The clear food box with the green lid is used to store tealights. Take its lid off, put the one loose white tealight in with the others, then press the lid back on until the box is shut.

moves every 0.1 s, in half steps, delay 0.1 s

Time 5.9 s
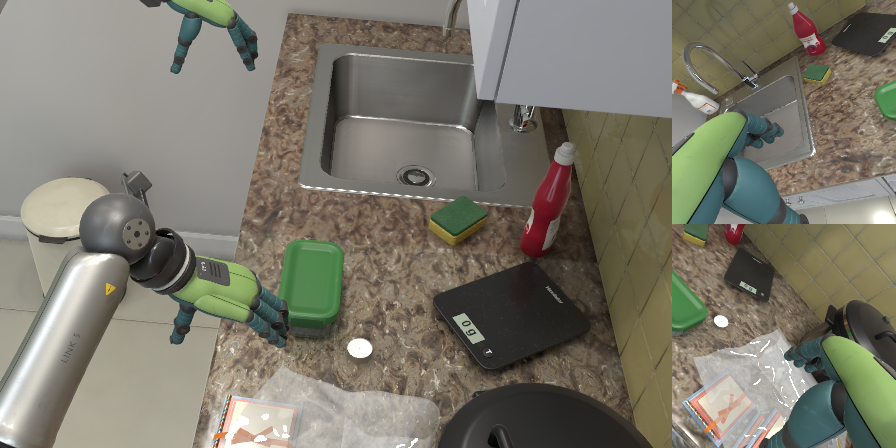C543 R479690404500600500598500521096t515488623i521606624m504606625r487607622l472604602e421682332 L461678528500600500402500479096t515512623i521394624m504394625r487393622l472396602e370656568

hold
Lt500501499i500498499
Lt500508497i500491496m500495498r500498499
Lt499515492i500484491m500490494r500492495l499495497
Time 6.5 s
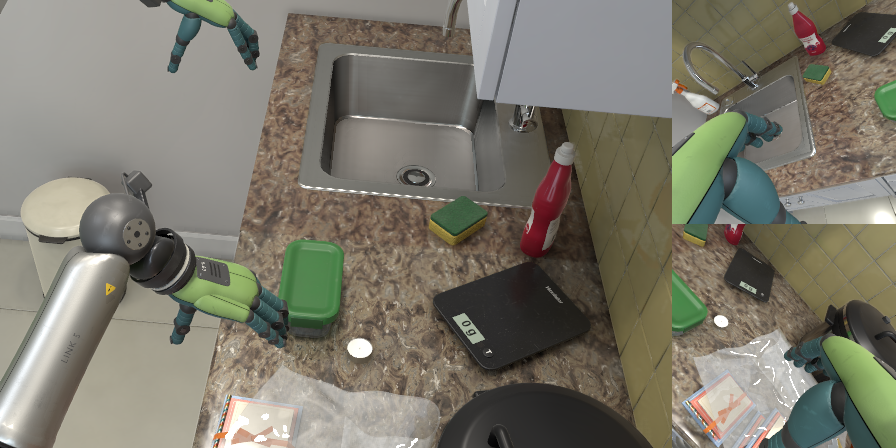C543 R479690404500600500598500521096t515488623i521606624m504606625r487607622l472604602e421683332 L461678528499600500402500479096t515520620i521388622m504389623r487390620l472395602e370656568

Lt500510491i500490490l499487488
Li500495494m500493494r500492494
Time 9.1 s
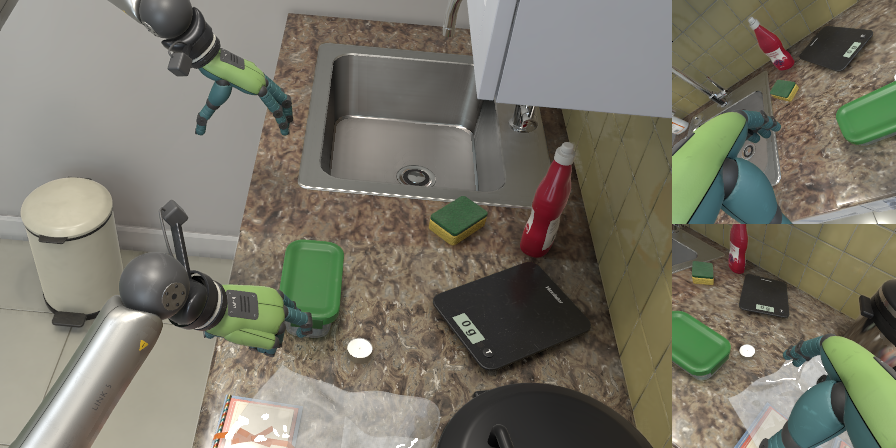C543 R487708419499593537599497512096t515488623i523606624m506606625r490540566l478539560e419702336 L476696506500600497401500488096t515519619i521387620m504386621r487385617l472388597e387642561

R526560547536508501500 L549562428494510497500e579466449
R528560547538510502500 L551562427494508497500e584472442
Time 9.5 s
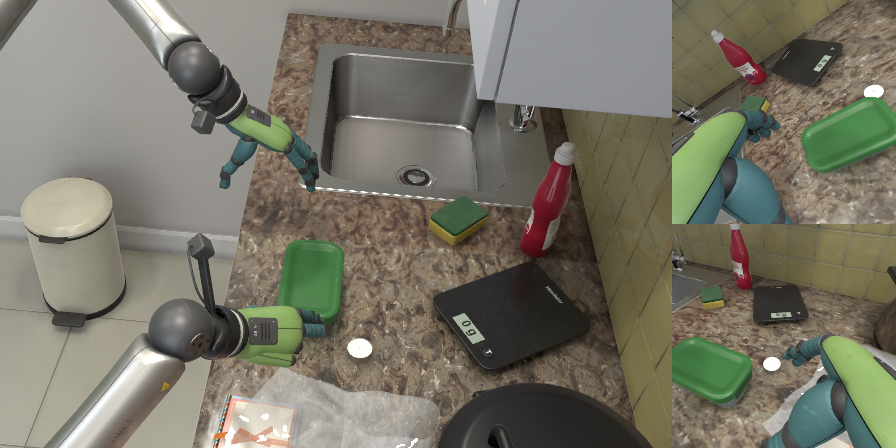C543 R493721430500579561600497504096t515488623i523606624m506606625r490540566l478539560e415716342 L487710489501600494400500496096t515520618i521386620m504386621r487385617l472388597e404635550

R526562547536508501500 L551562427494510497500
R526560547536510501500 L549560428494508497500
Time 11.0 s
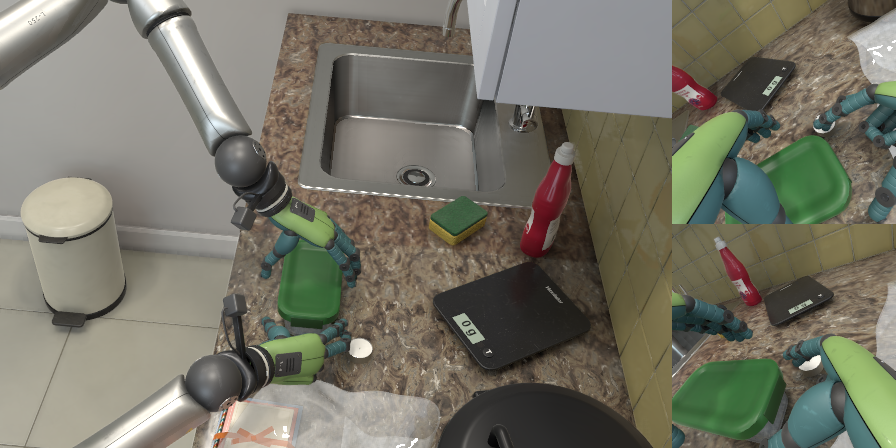C543 R503742448506549587600500493096t515488623i523606624m506606625r490540566l478539560e407733359 L503732465501599489400502506096t515520618i521386620m504386621r487385617l472388597e430639527

R505528529 L500524500
R503522528t500503501i500494501m500497500 L500524502
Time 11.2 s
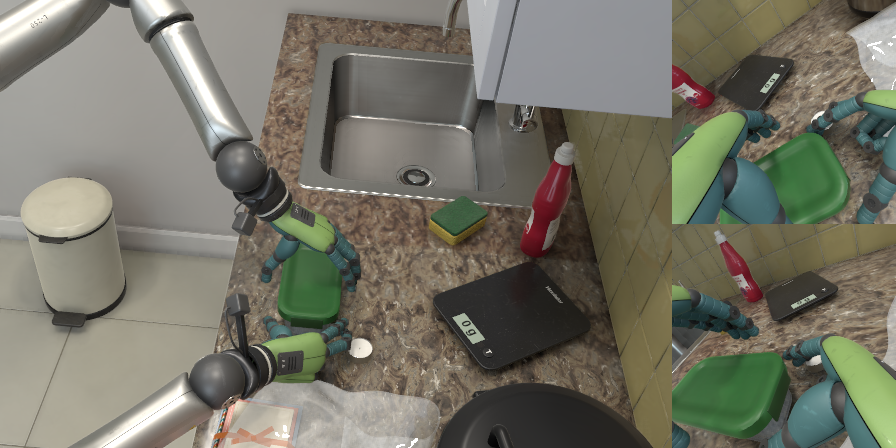C543 R504745452506549587600500493096t515488623i523606624m506606625r490540566l478539560e407733362 L503734465501599489400502506096t515520618i521386620m504386621r487385617l472388597e431640527

R502516526t500505501i500492501m500495500e509494515 L502526502
R502510524i500493501m500495500e511488509 L502524500
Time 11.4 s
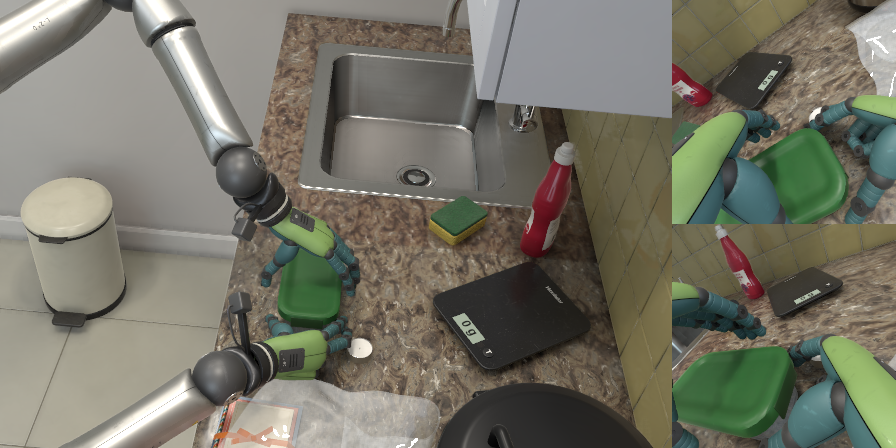C543 R504747455506549587600500493096t515489623i523602625m506605625r490540566l478539560e408734365 L503737465501599489400502506096t515520618i521386620m504386621r487385617l472388597e432642527

R502504518t500505501i501495500m500495500e510490505 L500518500
R501502512t500506500i501495500m500495500e508492501 L500512500
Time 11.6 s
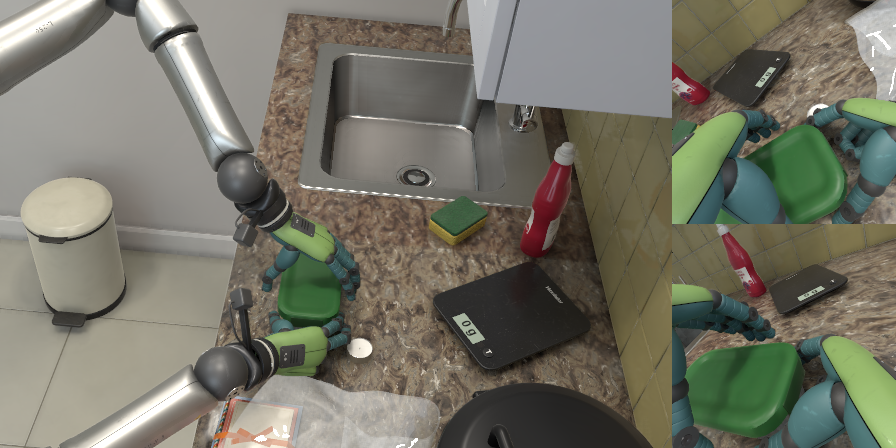C543 R504748458506549587600500493091t515493624i523597626m506601625r490540566l478539560e409732366 L504740465501599489400502506096t515520618i521386620m504386621r487385617l472388597e433644527

Ri500496500m500495500
Rt500504500i500495500m500495500 L500504500
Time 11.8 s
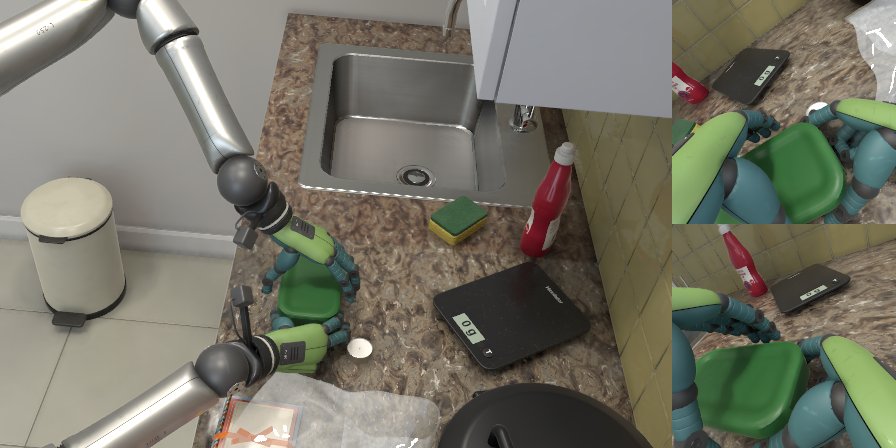C543 R504748459506549587600500493084t515497625i524594625m506598625r490540566l478539560e410731366 L504741465501599489400502506096t515520618i521386620m504386621r487385617l472388597e434644527

R500500500t500505500i500495500m500495500
Rt500505500i500495500m500495500 L500500500t500496503i500506504m500505503r500505503l500506505
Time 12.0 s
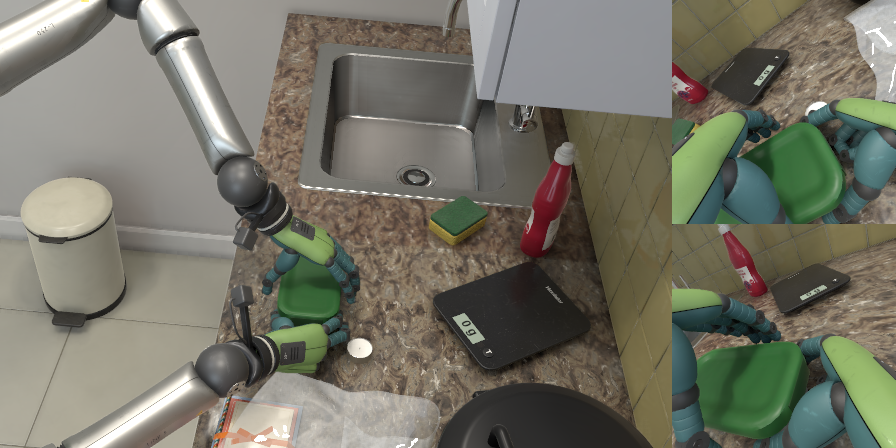C543 R504748458506549587600500493079t515499624i524591625m506595625r490540566l478539560e410731366 L504741465501599489400502506096t515520618i521386620m504386621r487385617l472388597e434645527

Rt500505500i500501500m500495500 Lt500490506i500511506m500511505r500511505l501510507
Rt500499500i500501500m500495500 Lt500490505i500515505m500512504r500512504l501510507
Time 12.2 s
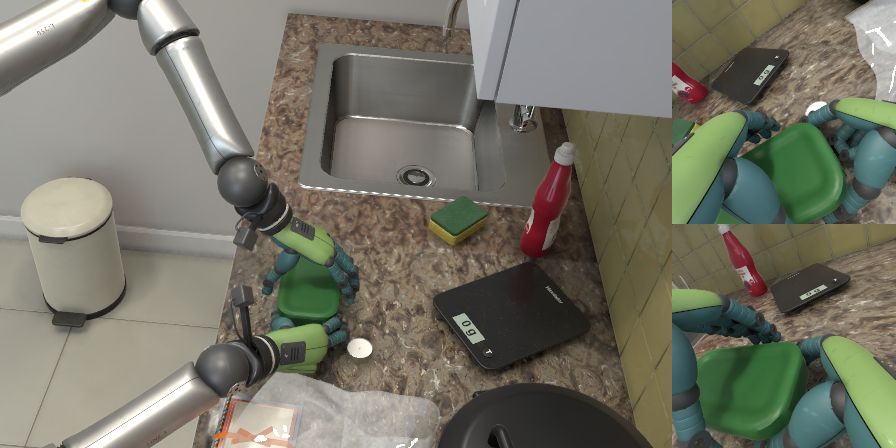C543 R504748459506549587600500493075t515501624i524590625m506592625r490540566l478539560e410731366 L504741465501599489400502506096t515518620i521388622m504389622r487388619l471391599e434645527

Rm500495500 Lt500489504i500512503m500511502r500511502l501509505
Rt500508501i500496501m500498500 Lt500497501i500501500m500498500r500504500l500502501
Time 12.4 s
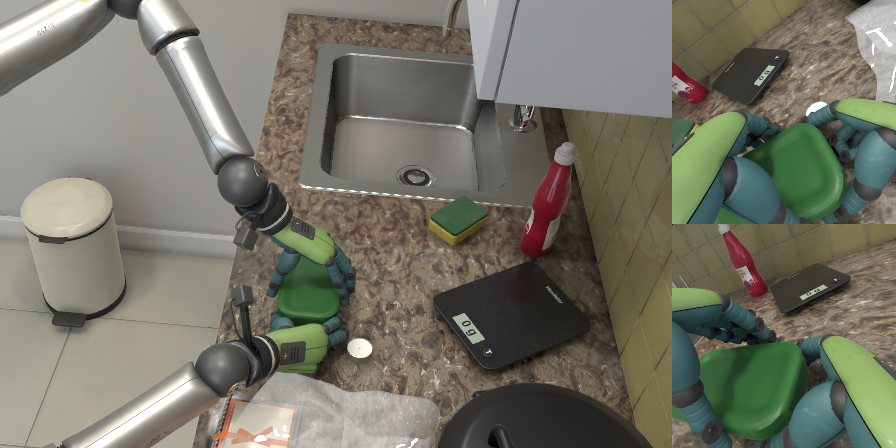C543 R504748459506549587600500493075t515500624i524592625m506589625r490540566l478539560e410731366 L504741465501599489400502506096t515512623i521397625m504397625r487397622l472399604e434645527

Rt501526499i499489500m500492499r500500497l501501498 Lt500492502i500500501m500497500
Rt502540495i499482499m500485497 Lt500487503i500503501m500501500r500501500l500498499
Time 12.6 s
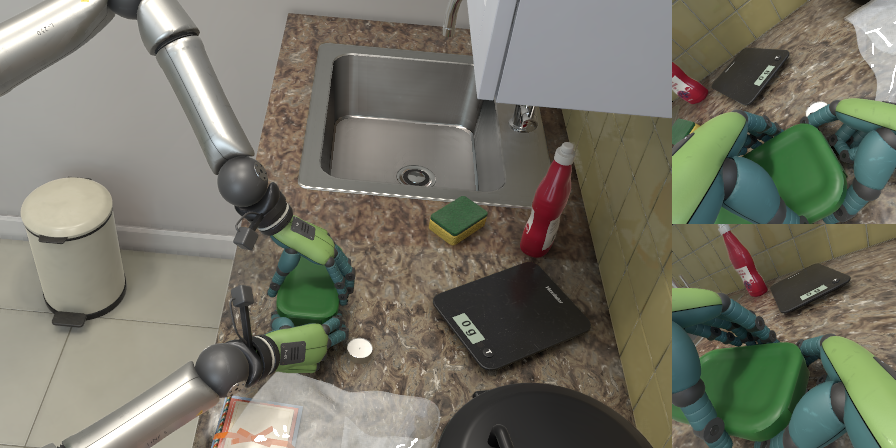C543 R504748459506549587600500493073t515501625i524590626m506589625r490540566l479539560e410731366 L504741465501599489400502506096t515512623i521397625m504397625r487399621l472400604e434645527

Rt503542494i499480499m500481497r500500497l501500497 Li499508502r500502501l500496498
Rt503541493i499479499m500480496r500500497l501500497 Lt500489503i499511503m500504500r500504501
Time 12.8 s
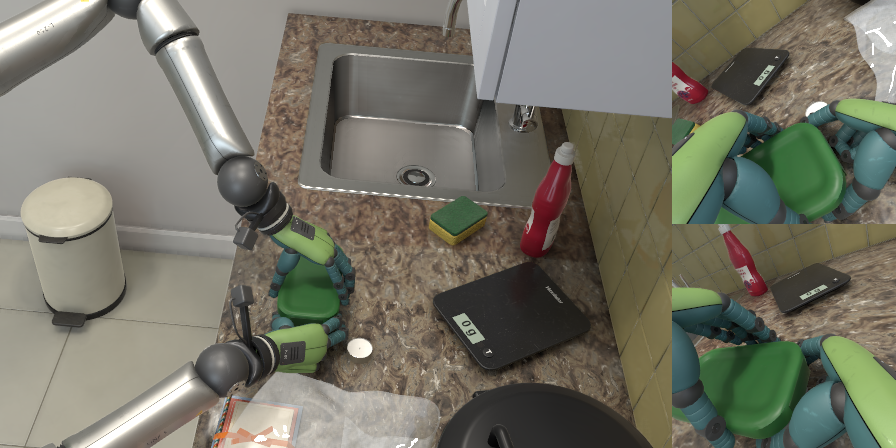C543 R504748459506549587600500493070t515504625i523590625m506589625r490540564l479539558e410731366 L504741465501599489400502506096t515509624i521396624m504397625r487398621l472398604e434645527

Rr500500497 Lt500488503l499500500
Rr500500497l500500498 Lt500485503i500510503r500503501l500501500
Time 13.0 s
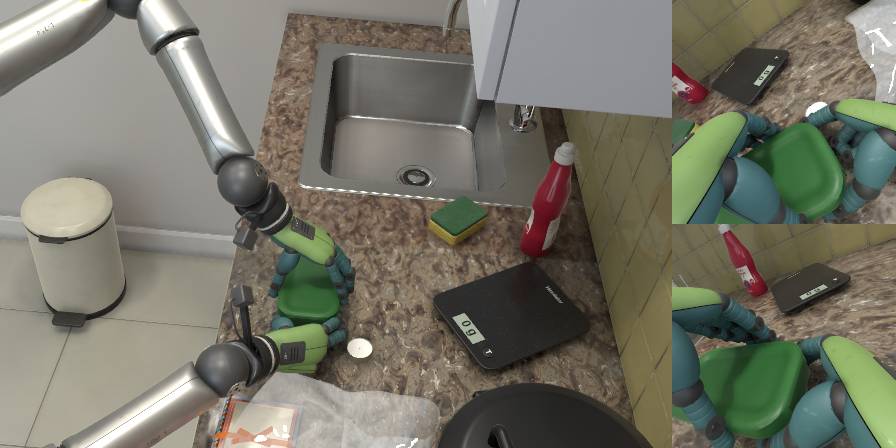C543 R504748459506549587600500493070t515504625i524590625m506589625r490540562l479539556e410731366 L504741465501599489400502506096t515510624i521396625m504398625r487398622l472396602e434645527

Rr500500497l500500498 Lt500483504i500511503l500499500
Lt500482504i500512503m500503501l500497498
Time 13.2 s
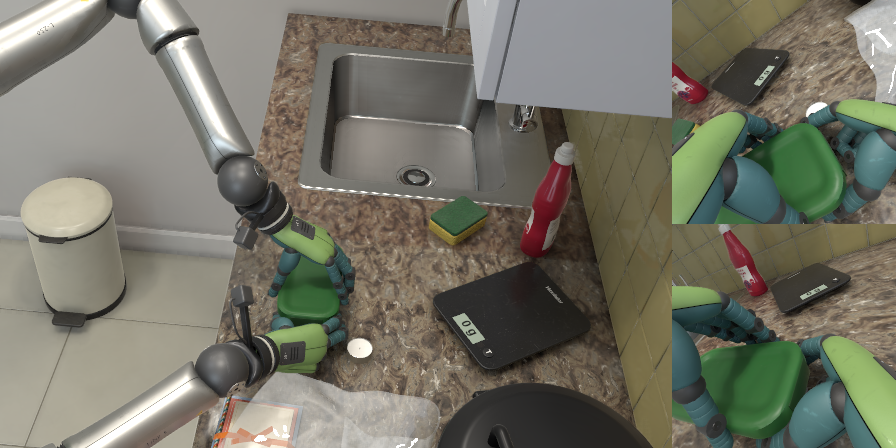C543 R504748459506549587600500493070t515504625i524590625m506589625r490540560l479539555e410731366 L504741465501599489400502506096t515510624i521395625m504398625r487398622l472397603e434645527

Rr500501497l500501498 Lt500481504i499514504m500504501l500497498
hold
